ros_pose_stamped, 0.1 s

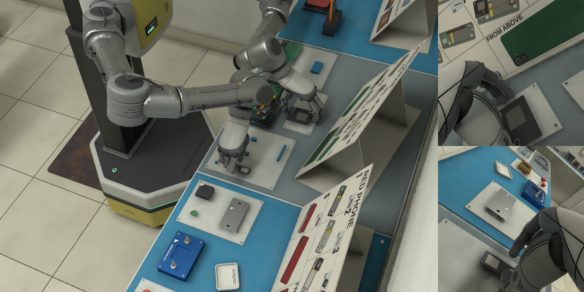R 589 -376 24, 0 -4 -100, -2 -100 4, 10, tips 17 32 122, 18 69 124, 7 47 80, -11 44 71. L 684 -127 21, 2 1 -100, -100 -3 -2, 77, tips 11 -5 134, 26 -98 135, 7 -98 136, -11 -43 72. Camera 1024 -1226 1292, -31 55 -78, 91 42 -7
right_pose: {position: {x: 0.5889, y: -0.3760, z: 0.0242}, orientation: {x: 1.000, y: -0.010, z: 0.000, w: 0.020}}
right_gripper: {position: 0.0097}
right_thumb: {thumb_x: 0.0166, thumb_y: 0.0320, thumb_z: 0.1224}
right_index: {index_x: 0.0183, index_y: 0.0692, index_z: 0.1238}
right_middle: {middle_x: 0.0068, middle_y: 0.0467, middle_z: 0.0799}
right_ring: {ring_x: -0.0110, ring_y: 0.0435, ring_z: 0.0713}
left_pose: {position: {x: 0.6839, y: -0.1271, z: 0.0207}, orientation: {x: -0.719, y: 0.695, z: -0.005, w: 0.010}}
left_gripper: {position: 0.0771}
left_thumb: {thumb_x: 0.0110, thumb_y: -0.0047, thumb_z: 0.1342}
left_index: {index_x: 0.0255, index_y: -0.0982, index_z: 0.1349}
left_middle: {middle_x: 0.0067, middle_y: -0.0979, middle_z: 0.1356}
left_ring: {ring_x: -0.0107, ring_y: -0.0434, ring_z: 0.0715}

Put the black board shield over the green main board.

right_pose: {position: {x: 0.5889, y: -0.3759, z: 0.0242}, orientation: {x: 1.000, y: -0.010, z: 0.000, w: 0.020}}
right_gripper: {position: 0.0093}
right_thumb: {thumb_x: 0.0167, thumb_y: 0.0321, thumb_z: 0.1227}
right_index: {index_x: 0.0182, index_y: 0.0691, index_z: 0.1240}
right_middle: {middle_x: 0.0066, middle_y: 0.0470, middle_z: 0.0804}
right_ring: {ring_x: -0.0109, ring_y: 0.0434, ring_z: 0.0717}
left_pose: {position: {x: 0.6842, y: -0.1275, z: 0.0190}, orientation: {x: -0.719, y: 0.695, z: 0.000, w: 0.006}}
left_gripper: {position: 0.0779}
left_thumb: {thumb_x: 0.0113, thumb_y: -0.0041, thumb_z: 0.1343}
left_index: {index_x: 0.0255, index_y: -0.0986, index_z: 0.1349}
left_middle: {middle_x: 0.0067, middle_y: -0.0984, middle_z: 0.1352}
left_ring: {ring_x: -0.0107, ring_y: -0.0432, ring_z: 0.0715}
